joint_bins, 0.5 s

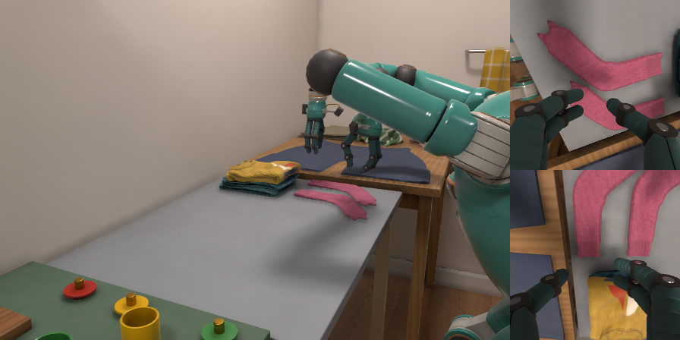R joints 130 54 -81 78 103 -95 -46, 598 -126 132, 1 0 -100, -14 99 -1, 55, tips 0 -41 146, 12 31 147, -12 30 147. L joints 141 41 -85 111 -78 83 86, 424 -32 116, 17 1 -99, 96 -21 16, 28, tips 0 23 145, 12 -22 146, -12 -22 146. Torso joints 328. Base. Camera 16 1133 425, 52 -81 -26, -84 -54 -1

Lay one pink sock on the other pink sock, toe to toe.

116 145 129 159 124 139 142 59 128 138 126 128 121 126 128 122 126 116 113 132 114 131 128 72 64 128 128 128 128 128 128 128 128 128 128 128 128 128
